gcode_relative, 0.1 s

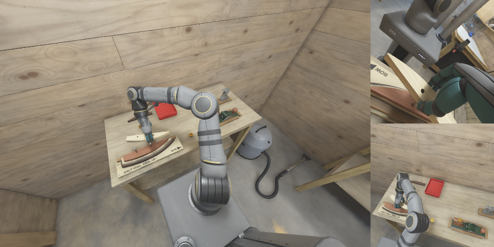R 394 128 1029, 0 0 -100, -98 20 0, 28, tips 14 16 104, 18 57 105, 4 57 105. Base. Camera 8 125 1553, 57 -28 -77, -44 -90 0

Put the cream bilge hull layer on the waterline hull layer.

G91 G1 X-3.0 Y6.7 Z-0.3 A0.0 B0.0 C2.0 S13.1
